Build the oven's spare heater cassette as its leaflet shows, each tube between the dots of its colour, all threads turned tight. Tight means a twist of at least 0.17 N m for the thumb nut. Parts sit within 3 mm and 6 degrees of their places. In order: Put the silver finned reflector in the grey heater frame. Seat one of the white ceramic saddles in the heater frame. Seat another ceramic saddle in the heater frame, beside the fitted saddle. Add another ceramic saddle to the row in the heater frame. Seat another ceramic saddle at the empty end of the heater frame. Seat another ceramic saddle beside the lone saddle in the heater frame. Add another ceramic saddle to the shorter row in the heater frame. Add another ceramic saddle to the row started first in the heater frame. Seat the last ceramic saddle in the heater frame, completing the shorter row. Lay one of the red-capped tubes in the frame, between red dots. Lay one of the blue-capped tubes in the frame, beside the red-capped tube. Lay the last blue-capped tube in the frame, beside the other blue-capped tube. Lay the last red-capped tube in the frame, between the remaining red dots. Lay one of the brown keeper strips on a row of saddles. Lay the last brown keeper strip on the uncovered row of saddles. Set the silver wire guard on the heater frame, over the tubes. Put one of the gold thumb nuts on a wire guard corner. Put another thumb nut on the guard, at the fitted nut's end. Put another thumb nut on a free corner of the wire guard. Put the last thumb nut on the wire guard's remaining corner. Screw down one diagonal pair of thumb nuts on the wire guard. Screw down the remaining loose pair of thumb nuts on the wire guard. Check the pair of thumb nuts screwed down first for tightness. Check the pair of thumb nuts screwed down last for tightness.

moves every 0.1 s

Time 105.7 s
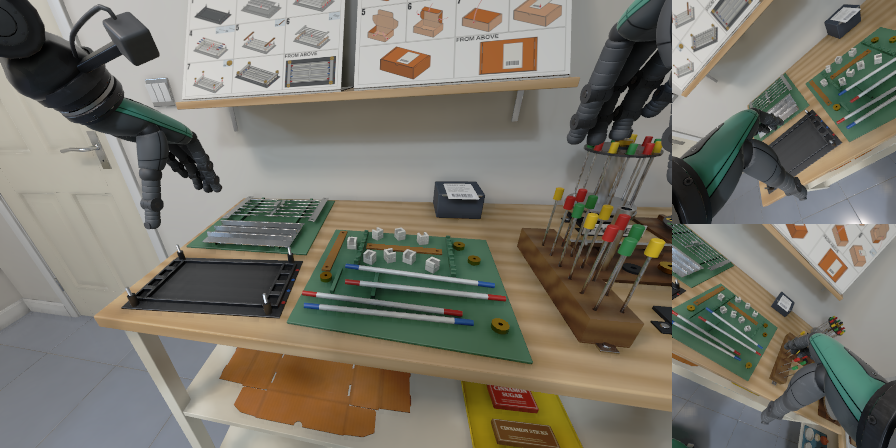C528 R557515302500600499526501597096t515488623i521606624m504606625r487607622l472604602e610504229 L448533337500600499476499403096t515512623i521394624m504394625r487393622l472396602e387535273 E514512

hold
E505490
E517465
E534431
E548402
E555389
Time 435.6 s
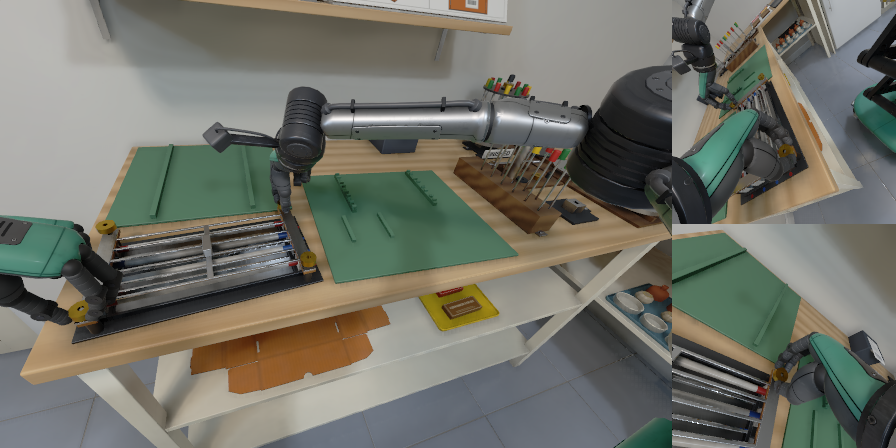C540 R485578359499600504480496598015t512531624i525559625m506562625r490543556l478542551e572516307 L433578296505600502406505467014t517468624i523440624m506438624r490457556l478459551e380526212 E478525

R501499501501519500500t508525491i497491497m500487495 L501500500500519500500t496473489m499512495
R502499501501519500500 L502500500500519501500
R502499502500519500500t509525491i497490496m500487494 L502500501499518501500
R501499501500519500500e481495501 L502500501499518500500
R501499501500518500500 L502500501499518500500t494473488m501512494e506498518
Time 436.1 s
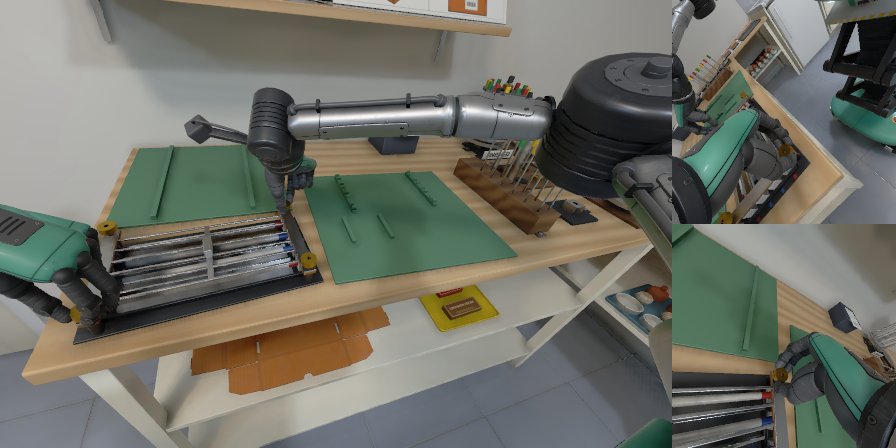C540 R485578359500600505513495599015t512531624i524560625m506562625r490543556l478542551e563515308 L433578296505600500400505498013t518467624i523441624m505438625r490457556l478459551e383527221 E478525

R502499501500512499500t510524492 L502499501500512500500
L502499501t492474489i499508497
hold
hold
R502499501500506500500t511524491i498491497m499488495 L502500501500506501500
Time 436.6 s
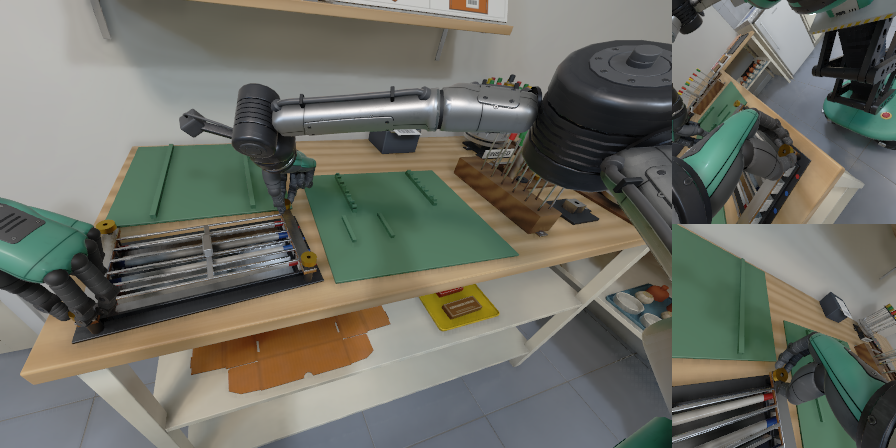C540 R485578359501600505523495597015t512531624i524560625m506562625r490543556l478542551e560514308 L433577296505600500400505508013t518467624i523441624m506437625r490457556l478459551e384526223 E478525

R502499501500510500500 L502500501500510501500
R502500501500508500500 Lt491474489i499507497
L503499501499503500500
R502499501
Rt511524491i497490496
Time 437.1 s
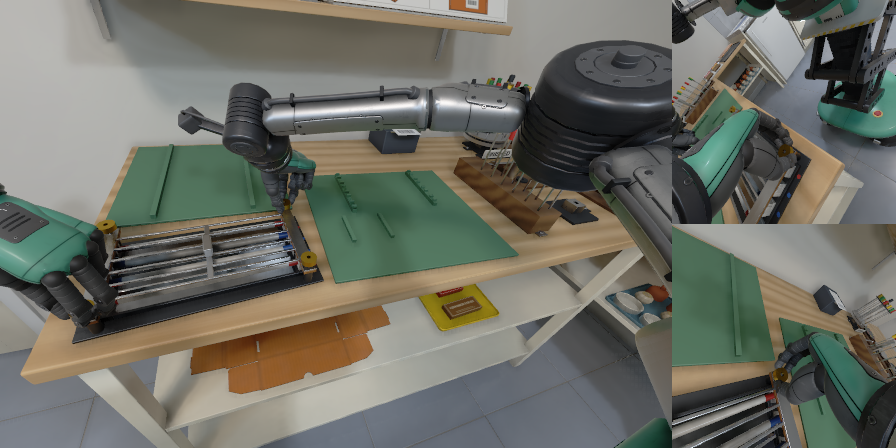C540 R485578359502600505531495595015t513531624i525560625m506562625r490543556l478542551e557515308 L433577296505600499402505517013t518468624i524442623m507438624r490457556l478459551e385526226 E478525

R502499501499501500500 L502499500500502501500t490473488
R502499501500505500500 L502499500500506501500
R502500501500509500500 L502500501500509500500
R502500501500508500500 L503500501500507500500
hold
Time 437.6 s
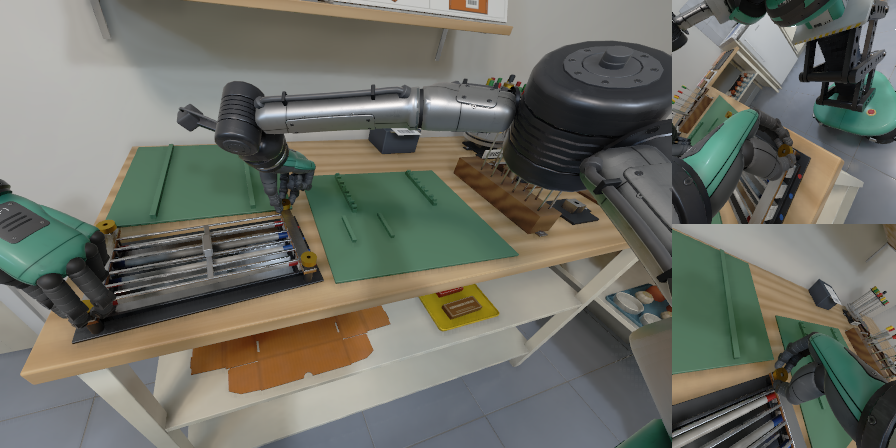C540 R485578359502600504539495592015t514531624i525560625m506562625r490543556l478542551e555515308 L433578296505600499403505525013t517467624i524442623m507437625r490457556l478459551e385527227 E478525

Rt511524491
hold
R502499501500500500500
R502500501500495500500 L503499501500496500500
R502500501500490500500 L503499501500490500500
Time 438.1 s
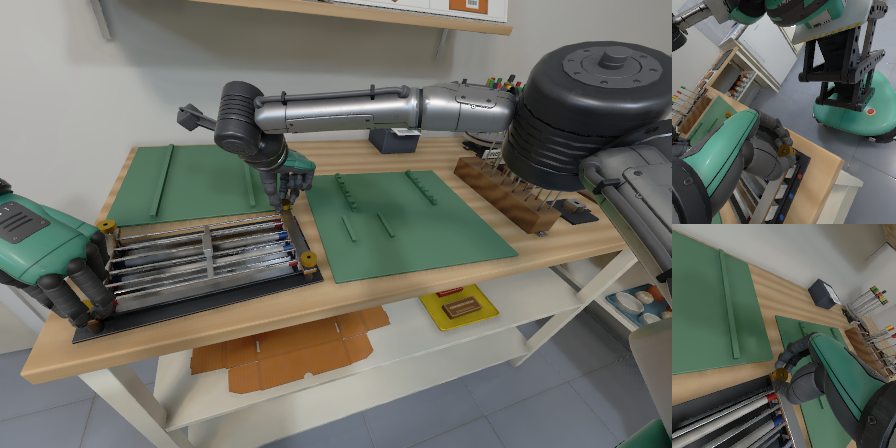C540 R485578359502600505537495593015t514531624i524559625m506562625r490543556l478542551e556515308 L433577296504600499403504523013t517468624i524442623m507437625r490457556l478459551e385527227 E478525

R503499501499488500500 L503499501500487500500
R502500501499488500500t508519494i498492497m500491496 L503499501500488500500t497480493i499504499m499511496e497496491
R502500501498492501500t501506499i499497499m500497499 L504499502500493503500t498493498i500501500m500504499
R501500501496497502500t498500500i500500499m500501500 L504499502500498505500t502500500i500499500m499500500
R501500501496500501500t498499500i500501500m500502500 Lt501501500i500498500m500499500
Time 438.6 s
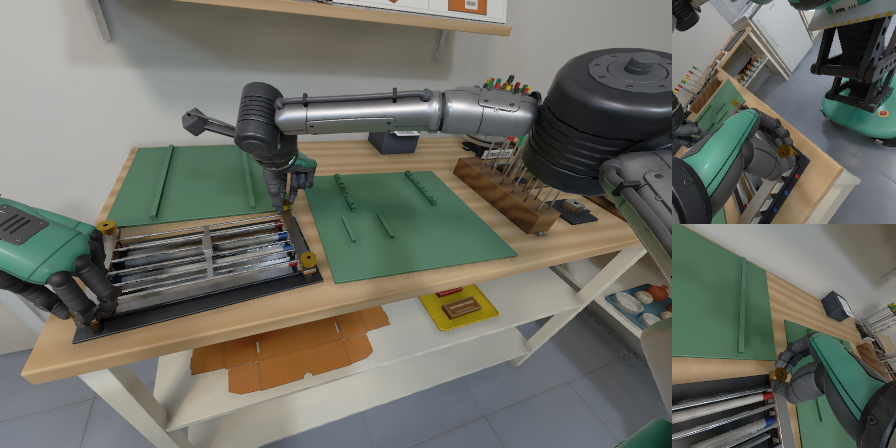C540 R485578359500600502522498598017t517530625i525561625m506562626r490543556l478542551e560515308 L433578296501600500400501508016t516470624i524442624m507437625r490457556l478459551e384525224 E478525

R501500501t499498500i500501500m500503500 Lt500500499i500498500m500498500
Rt499498499i500502500m500503500 Lt499500499i500498500m500497500
R501499500t499496499i500506500m500506500r500499501l500499501 L501499500t498503499i500495500m500495500r500501501l500501501
R501493500t499496499i499507500r500500503l500499504 L501493500500499501500t498504500i500493501m500497500r500501502l501502503
R500487499500498500500t500498500i499505501r500499505l500499503 L500487500500498501500t497504500r500502506l501502506
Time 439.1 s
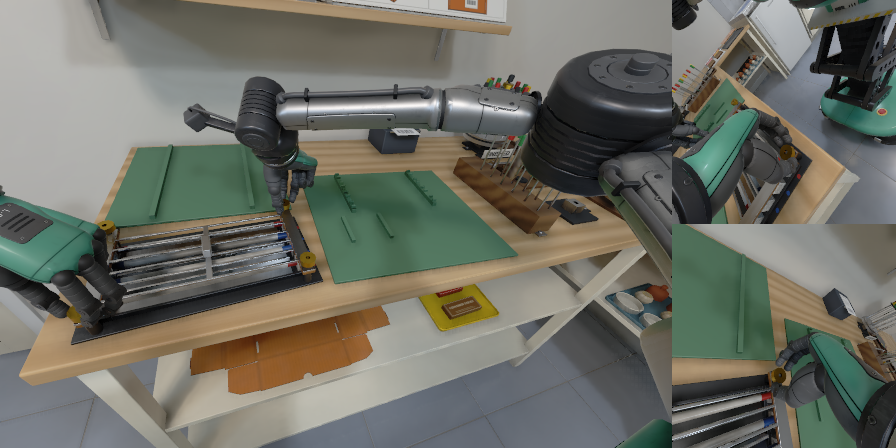C540 R485577359500600500522500597027t515525624i525567625m506568625r490543557l478541552e560515308 L433577296500600500400500508026t516474624i524436624m506432625r490458557l478460552e384525224 E478525

R501483496500493500500m501501500r500497505l501499506e508491497 L499484501500492500500i500496501r500501504l500500504
R503485493500485500500i500501500m501501500r500498506e518491496 L498486504500484500500i500497501m500499501r500503504l500500503
R505490488500473500500r500500503l501499504e532497495 L496491509500472500500t500500501r500501505l500500502
R507496483499463500500t500499500i500501500m500501500r500500503l500500502e542503493 L496496513500462500500m500499500
R509500480499458500500r500500502e545509492 L495499514500457500500l500500502
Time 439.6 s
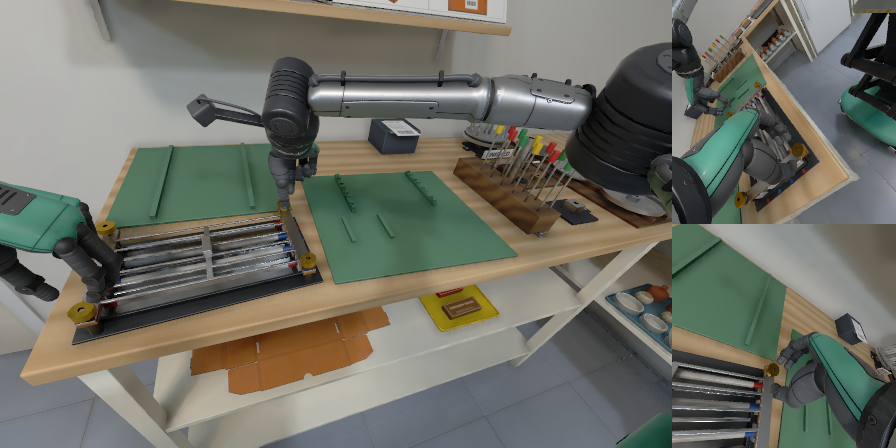C540 R487572355500600500487500599030t515524624i524569625m507570625r490541564l479539559e572514306 L432572300500600500404500471031t515477625i524431625m506431626r490460565l478461558e382523218 E478525

R508500480499457500500i500501500m500501500l500500501e542511490 L495499514501457500500i500499500m500499500
R508501481499457500500e537513490 L494501514501457500500m500499500r500500501l500500501
R507499481500457501500t500499500i500501500m500501500e530512490 L494499515501456500500t500501499m500499500l501500501
R508500480499456501500m500501500e526515491 L494500514501456500500
R508499480499456501500e519513493 L495498515501456500500i500499500m500499500
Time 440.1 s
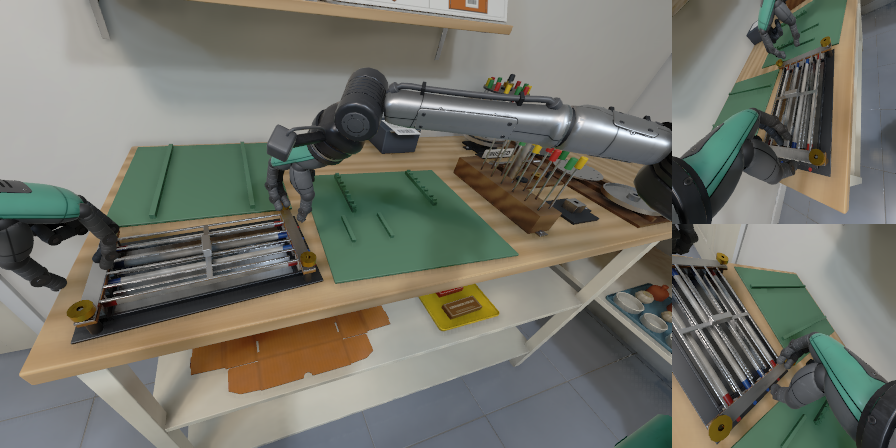C540 R491571344501600500422500562033t515523624i524571625m506571625r490541565l478539560e589519300 L429571307500600500452500412032t515477624i524430625m506430625r490460566l479461559e381518211 E478525

R508499481499457500500 L495499514501457500500t500501500
R507500481499457500500 L494500515500456501500
R508500481499456500500 L494500515500456501500
R508500481498456500500 L494500516500456501500e516480530
R508500481498456500500 L494500515500456501500e520481535
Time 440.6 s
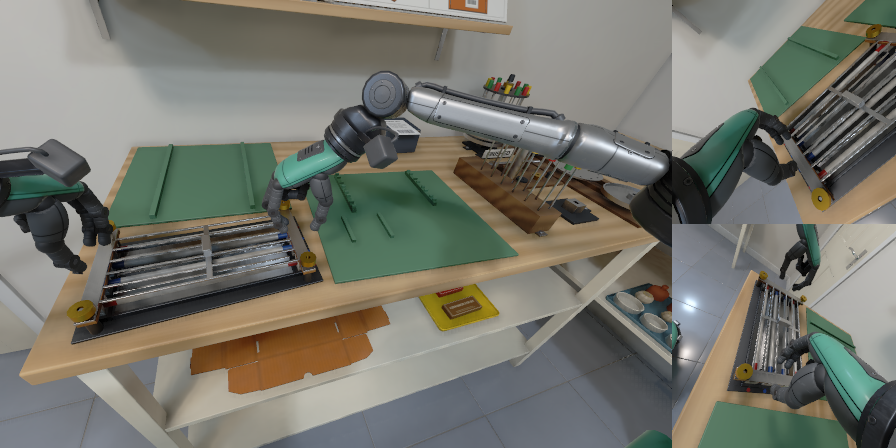C540 R495571335500600501400501491033t515523624i524571625m506571625r490541565l478539560e592526300 L426571315501600500527500404034t515478624i524429625m506429625r490460566l479460559e386510220 E478525

R508500480499456500500 L494500515500456501500e524482538
R508499480499456500500 L494500515500456501500e527486540
R507499481499458500500 L494500515500455501500e530490541
R506500485498465499500 L494500515500455501500e531497541
R505501489499474499500 L494500515500456501500e532501539
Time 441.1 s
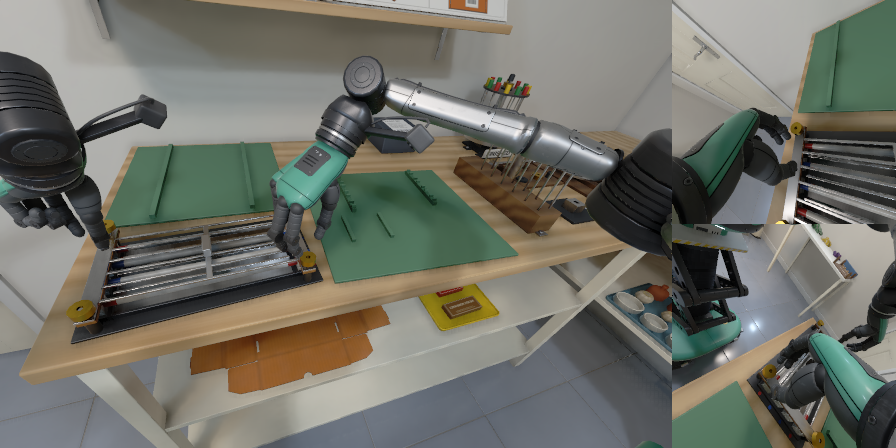C540 R499571325499600501432500427033t515523624i524571625m506571625r490541565l478539560e584528304 L423571323500600500587500451034t515478624i524429625m506429625r490460566l479460559e400503239 E478525

R503500493499484499500 L495500515500457500500e534504538
R501500496500492499500 L495500514500457500500
R500500497500496500500 L495500514500456501500
L494500514500458501500
L495500512500466500500
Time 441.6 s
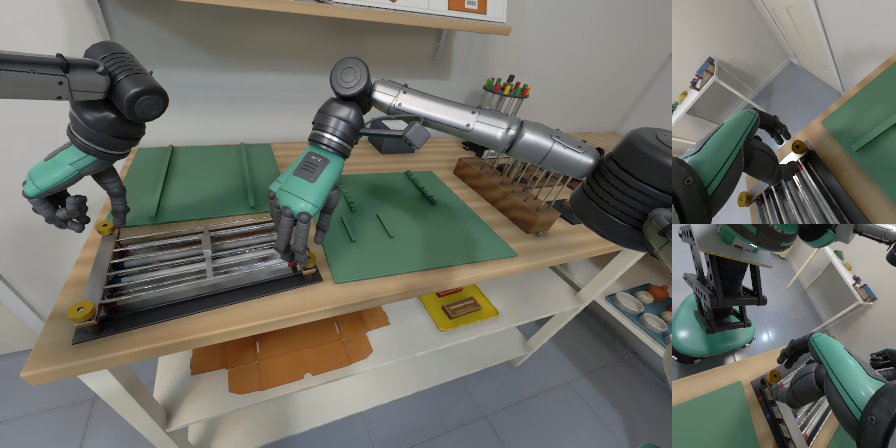C540 R499572323500600501445500417033t515523624i524571625m506571625r490541565l478539560e581528305 L420571330500600500596500526034t515478624i524429625m506429625r490460566l479460559e418510258 E478525

L496500509500475500500
L498499505501484500500
L499499502501491500500
L499499501500496501500
hold
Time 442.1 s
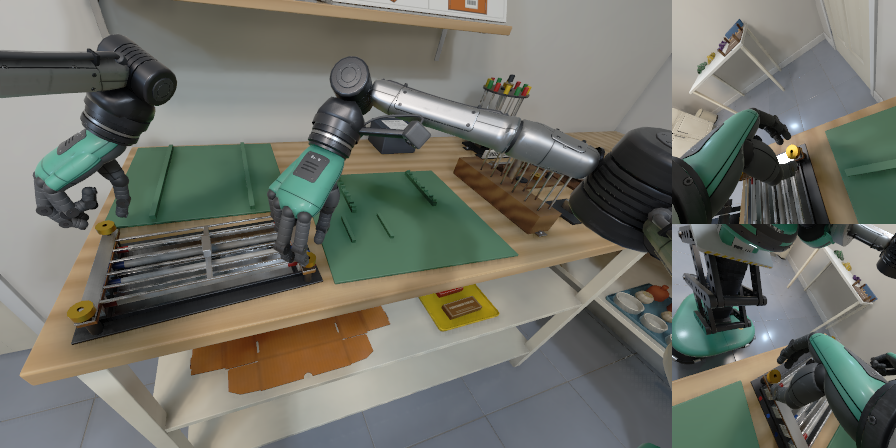C540 R499572323500600500445500417033t515523624i524571625m506571625r490541565l478539560e581528306 L419571333500600500586500552034t515478624i524429625m506429625r490460566l479460559e425516263 E478525

L499500501500499500500
hold
hold
L500499499
hold
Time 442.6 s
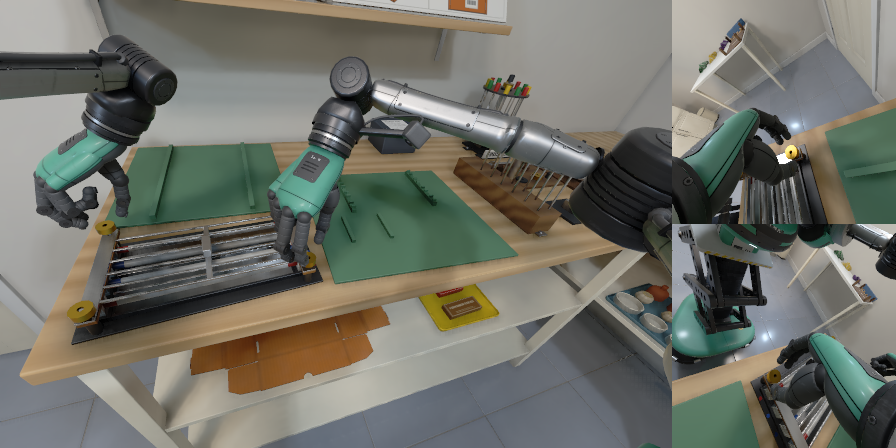C540 R499572323500600500445500417033t515523624i524571625m506571625r490541565l478539560e581528305 L419572333500600500585500553034t515478624i524429625m506429625r490460566l479460559e426516264 E478525

hold
R500500498 L499501497
R500502497 L497503495
R500505498 L497506496
R500508499 L499508499
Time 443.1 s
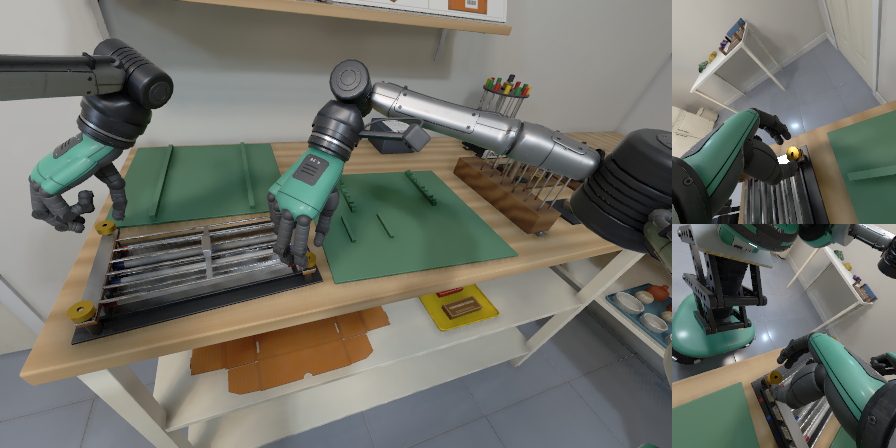C540 R499573323500600500445500417033t515523624i524571625m506571625r490541565l478539560e582529305 L418573332500600500585500553034t515478624i524429625m506429625r490460566l479460559e424516263 E478525

R500512500 L500512500e501502501
R500513500500501500500t500503500i500497500m500497500 L500513500500501500500t500498500i500503500m500503500
R500509500500506500500t500508500i500491500m500491500e505500498 L500508500500506500500t500492500i500509500m500508500
R499502499500513500500t500505500i500496500m500496500 L500502500500511500500t500488500i500511500m500511500
R500499499500516500500t500507499i499497499m500497499l500500499 L501499499500514500500t500498500i499501500m500500499
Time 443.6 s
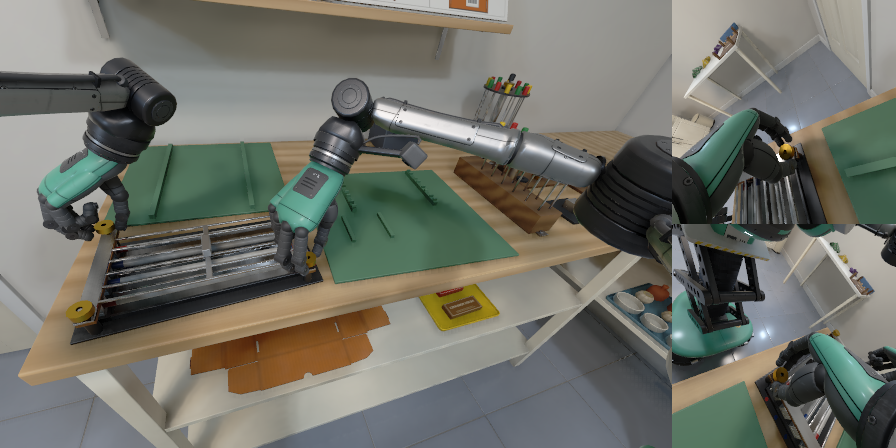C540 R499577323500600500438500422023t515527624i524565626m506565626r490541565l478539560e584530304 L418577332500600500589500546023t515474625i524436626m506436625r490460566l479460559e422516262 E478525

R500499499500516500500t501514496i499495498m500495497r500500497l500500497 L500500499500514500500t501493498i499500499m500500499r500500498l500500499
R500500500500510500500t502521493i498490497m499491496l501500497 L499500499500509500500t501486495i499501498m499501497r500500497l500500497
R499499499500504500500m499491497r500500497 Lt502481493i499506497m499506497
Rt502519494r500500497l501501498 Lt502483494r500500497
R499499499500504500500l501501498 L498498499500503500500t502482494i499508498m500506499r500500497l501500498
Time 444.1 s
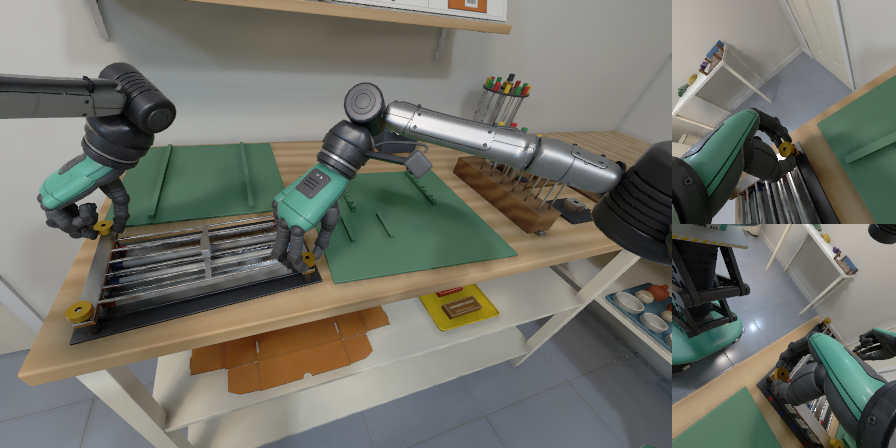C540 R499577323500600500426500432016t515531623i523561624m506563624r490541562l479540556e587530303 L418578332500600500594500533017t515470623i523437624m506438623r490460563l479460557e419514260 E478525

R499499499500521500500r500500497l500500498 L497498500500521500500l501499498
R499500499501541500500r500500497l500500498e529494483 L497498500500541500500r500500497l501499498e471482476
R499500499501552500500l500500498 L498498500501552500500t502481494r500500497l500500498
R499500499501554500500 L499499500500555500500l500500498
R499500500500552500500r500501498l500501498 L500499500500553500500t501480494i499509498m500505498r500499497l500500498e465494465
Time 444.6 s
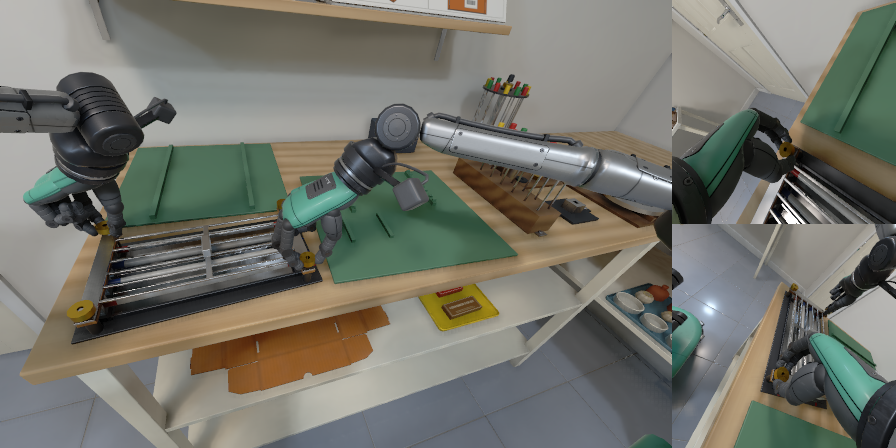C540 R499577323501600501400501493016t515531624i523561624m506563624r490541558l479540553e599528295 L418578332500600500595500467016t516470623i523438624m506440623r491460559l479460553e406509249 E478525

R499500501500549500500 L500499500500550499500l500499498
R499500501500548500500 L501499500500548499500e471503467
R499500501501548500500r499501499l500501499 L501499500500548499500
R500500501501548500500 L501499500500548500500t501482494i498511496m500507497r499499499l500499499
R500500502501547500500e480489513 L502499500501547500500e483513477
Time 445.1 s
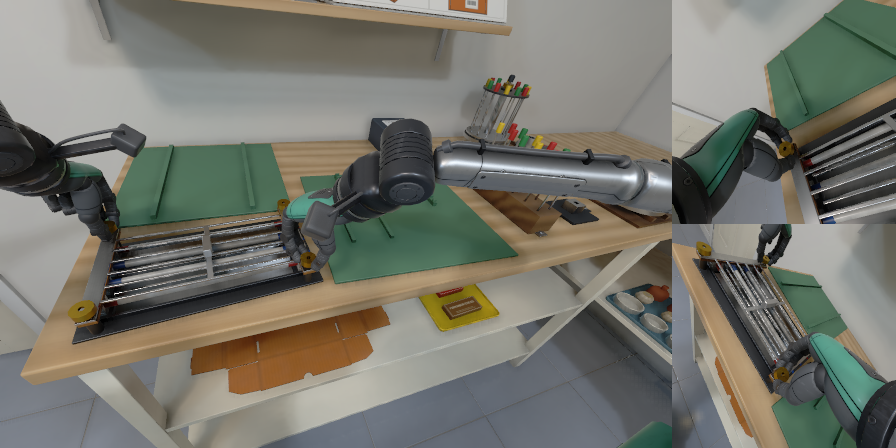C540 R499577323500600500423500564016t515531624i523561624m506563624r490542557l478542551e601525294 L418578332500600499544499410016t515469624i524437625m506438624r491459557l479459552e392511234 E478525

R501500502501546500500 L502499500500546499500
R501500502501545500500 L502499499500545499500r500498499
R501500502500545499500e461486520 L503499500500544499500
R502500502500546499500 L503499500500545500500e495537506
R502500502500548499500 L503498499500547500500e500545515
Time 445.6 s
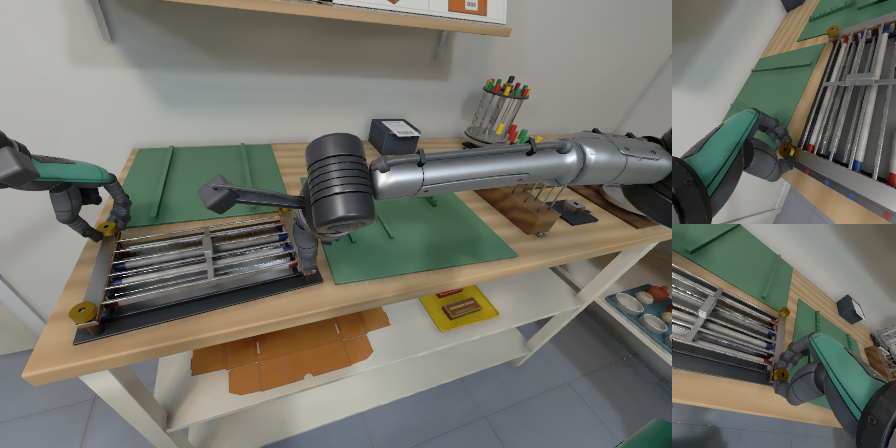C540 R499578323499600500500500600016t515531624i523561624m506563624r490542556l478542551e585519303 L418578333499600500459500409016t514469624i523438625m506439624r490457556l478458551e387523231 E478525

R502500501500550499500e451493515 L502499498499550499500
R502499501500552498500e449478508 L503499498499553500500
R503500500500553498500e449465499 L503499498499554500500
R503499500500553498500e451461492 L502499497499553500500
R503499500500549499500e459467489 L502499497498549500500
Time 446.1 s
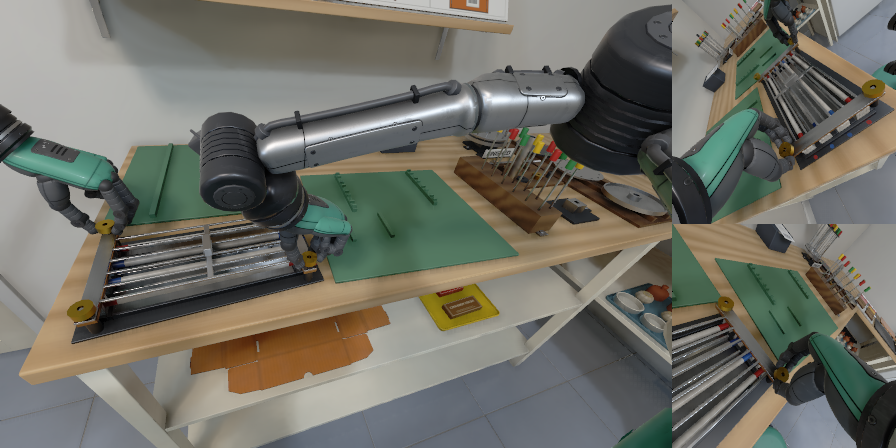C540 R499577323499600500578500562016t515531624i523561624m506563624r490542556l478542551e561507305 L419577332500600501403500477016t514469624i523438625m506439624r490457556l478458551e398533247 E478525

R503499499500537499500t501519494r500501499e470477490 L502499497498537500500t504482494i499510497
R503499499499523499500e482485492 L502499497499523500500
R503499499499511499500 L502499497499511501500
hold
hold
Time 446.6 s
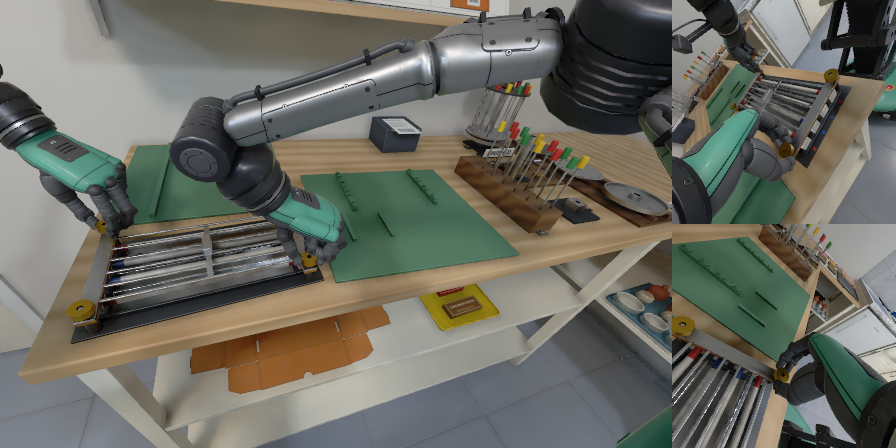C540 R499577323500600501596500529016t514530624i523561624m506563624r490543556l478542551e552499301 L419577332501600501401501514016t514470624i523438625m506439623r490457556l478458551e411532258 E478525

Rt501518494i500495499 Li499508497
R502499499t500509498i500498500m500497499 L502497498t502491498i500504499m500503499
R502498500t501500500i500501500m500501500 L502496499t500501500i500499500m500499500
Rt500499500
R502499499499497500500t500499500i500502500m500502500 L501497499499497501500t500501500i500498500m500498500
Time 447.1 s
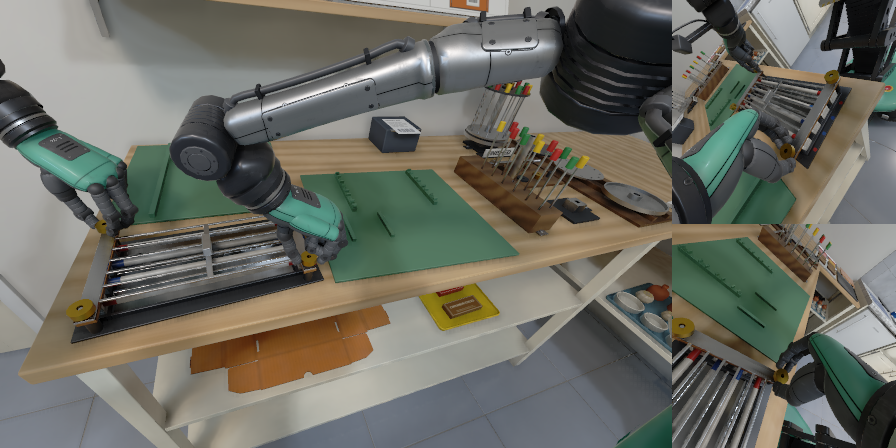C540 R499577323500600501596500529020t514527624i523561624m506564624r490543556l478542551e552500302 L419576332500600500401500514020t514473624i523438625m506438624r490457556l478458551e412532259 E478525

R501499499499483500500t500499500i500503500m500502500 L501498499500483501500t500501500i500497500m500497500
R501499499499469500500t500498499i500504500m500504500e515492496 L501499500500468500500t500502499i500496500m500496500
R500498499500459499500t500494499i500508500m500507500r500499502l500500502 L500498499501458499500t501506500i500492501m500492501r500501502l500501501
R500498499500452499500t501493500i500508501r500498506l501498505 L501498499501452499500t501506499m500492501r500502506l501502505
R501500499500448500500t501495500m501505501r500499505l500498503e540498494 L501500499500447500500t501505500i500495500r500502505l500502504e465494455
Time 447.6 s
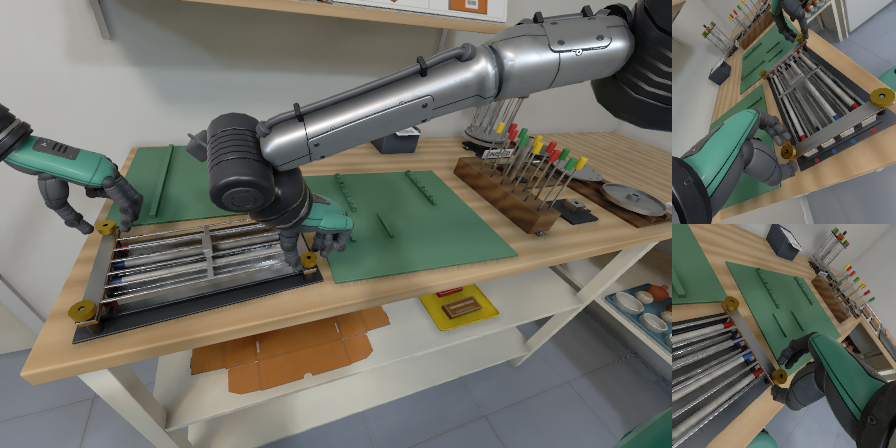C540 R499577323500600500558500581035t515521624i523570625m506571624r490541559l478541554e561497300 L419576333500600500412500452035t514479624i523429626m506430624r490459559l479460553e395533244 E478525

R501500499499447500500t501498501i501503501r500499503l501498505 L501500500500446500500t501501500i500497500m500497501r500500505l501502506
R500500499499448500500t500501500i501502500r500498503l500500503e552516495 L501500500501447499500m500498501r500501505l500501504
R499500499500451500500r500498504 L500500499502450499500r500501505l500501504
R500500500500453501500i500501500l500500502 L500500500501453500500l500500502
R500500499499454501500r500500502e549532489 L500499500501454500500e502480498
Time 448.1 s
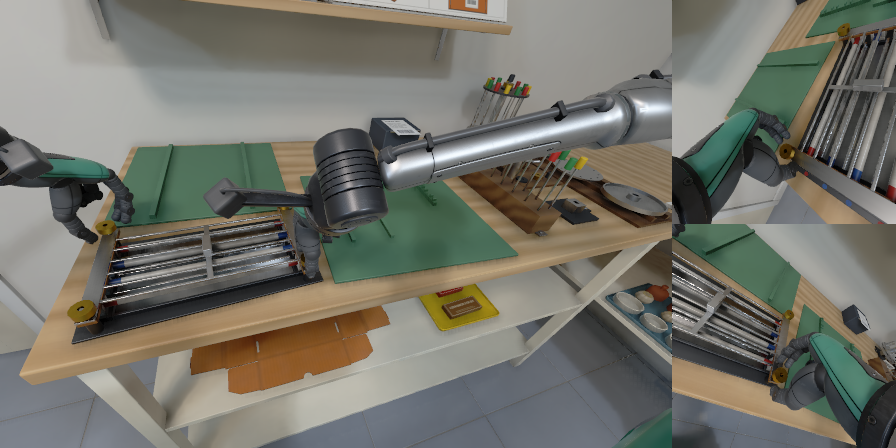C540 R499577323500600500473500596037t515521624i524573625m507573625r490539564l478540558e586504297 L419577333500600500482500402037t515479624i523427625m506427625r490460566l478461559e386526230 E478525

R500500499499453500500r500501501 L500499500500453500500
R500500500499453500500r500501501 L499499500500452500500
R500499500499454500500r500501501l501499501 L499500501501452500500e514487520
R500499500499454501500 L499500500501453500500
R500500500499455501500 L499499500500454500500
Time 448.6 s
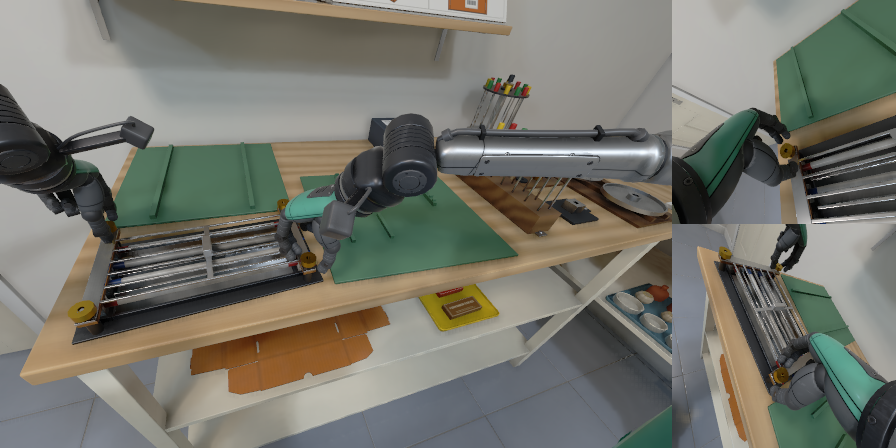C540 R499577323501600501411500545037t515521624i524573625m507573625r490540566l479539560e601516291 L418577332500600501561501421037t515479624i523427625m506427625r490460566l479461559e391518236 E478525

R500500501499456501500e501521505 L499500500499455500500e524494530
R500499501499454500500 L499501500499453500500
R501500500498450500500e484524517 L499501500499450500500
R500499499499447501500 L499501499499447500500
R500500499499445501500 L499501498499446500500e539508535
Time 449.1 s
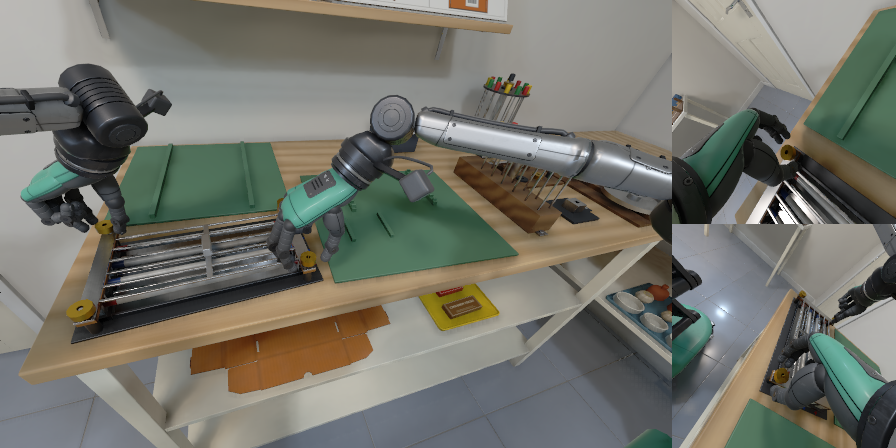C540 R499577322500600500407500462037t515521624i524573625m507573625r490540566l479539560e596526297 L418576332500600501600500495037t515479624i523427625m506427625r490460566l479461559e406518252 E478525

R499498500500453501500m500499500 L501500498499453500500i500501500m500501500
R499500500500467500500t500506499i500497499m500497499r500500499l500500499 L501500498499467500500t500495499i500503499m500503499
R500501499500482500500t500502500i500498500m500498500r500500501l500501500 L501502498499482500500t500499500i500502500m500503500e516503510
R500501499500492500500t500504500m500498500r500501500 L500501499500493500500t500497500m500502500
Rt501510498i499495499m500495498r500500498l500500498 L500500499500498500500t501491499i500505500m500505499r500500498l500500499e504494501
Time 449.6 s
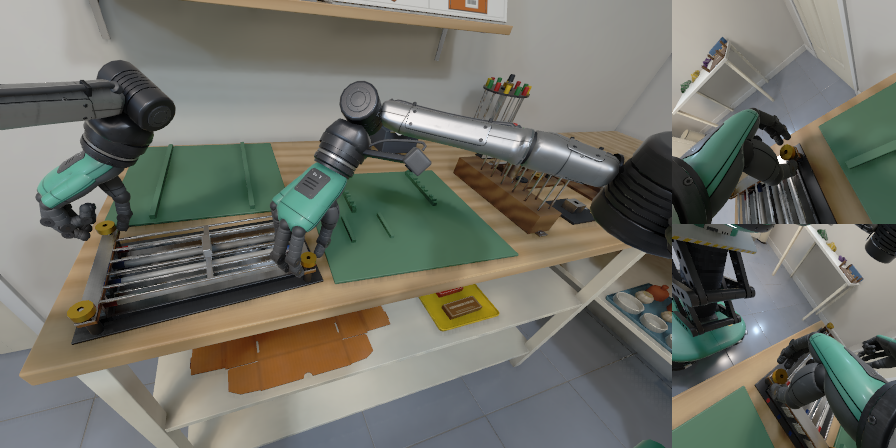C540 R499577322499600500431500427031t515524624i524571625m507570625r490541566l479540560e586528303 L418577332500600500593500536032t515477624i523429625m506430625r490460566l479461559e417521261 E478525

R501500500t500500501i500500501m500499500r500500499l500499500 Lt500500501i500501500m500501500r499500500l500500501
Rt500506499i500497500m500497500r500500499l500500499 Lt500494499i500504499m500504499r500500499l500500499
Rt501511497i500496499m499496499r500500497l501501498 Lt499502500i500499500m500498500r500500501l501500501
Rt500498500i500499500m500501501r500500501l500500501 Lm500498500
Rt500496501
